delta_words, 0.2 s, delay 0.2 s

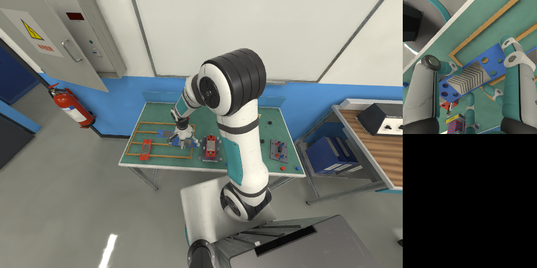R -100 708 447, 0 100 0, 11 0 99, 55, tips 0 -35 138, 90 -29 145, 20 29 139, -20 29 139, -89 -29 145. Base. Camera 828, 0 82 58, 100 0 0

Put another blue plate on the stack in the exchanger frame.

R right 61 away 2 ccw 35 close 15t500514492i500500500m496489495r503489496l499500500 B500500500
